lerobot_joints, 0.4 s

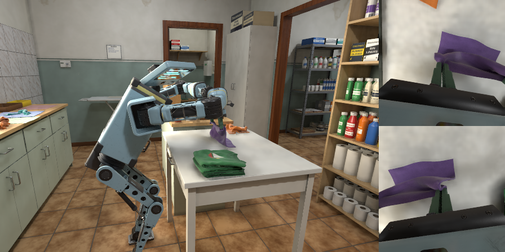R joints 132 31 -89 100 90 -92 70, 541 -125 949, 17 0 -98, -2 -100 0, 4. L joints 141 21 -100 94 -83 82 -109, 546 60 951, 19 -1 -98, -2 -100 0, 5. Torso joints 338. Base. Camera 7 -1365 1291, 24 94 -25, 97 -25 1
{"right_j1.pos": 131.9, "right_j2.pos": 31.5, "right_j3.pos": -88.7, "right_j4.pos": 100.5, "right_j5.pos": 90.3, "right_j6.pos": -91.5, "right_j7.pos": 69.9, "right_grip.pos": 3, "left_j1.pos": 140.5, "left_j2.pos": 20.9, "left_j3.pos": -99.7, "left_j4.pos": 94.4, "left_j5.pos": -83.1, "left_j6.pos": 82.4, "left_j7.pos": -108.8, "left_grip.pos": 4, "t1.pos": 337.7, "forward.pos": 0.0, "left.pos": 0.0, "turn_left.pos": 0.0}

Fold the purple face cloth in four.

{"right_j1.pos": 129.0, "right_j2.pos": 33.7, "right_j3.pos": -89.5, "right_j4.pos": 108.0, "right_j5.pos": 89.2, "right_j6.pos": -90.5, "right_j7.pos": 75.6, "right_grip.pos": 0, "left_j1.pos": 138.5, "left_j2.pos": 22.8, "left_j3.pos": -100.8, "left_j4.pos": 102.1, "left_j5.pos": -84.7, "left_j6.pos": 80.7, "left_j7.pos": -103.1, "left_grip.pos": 6, "t1.pos": 337.7, "forward.pos": 0.1, "left.pos": 0.0, "turn_left.pos": 0.0}
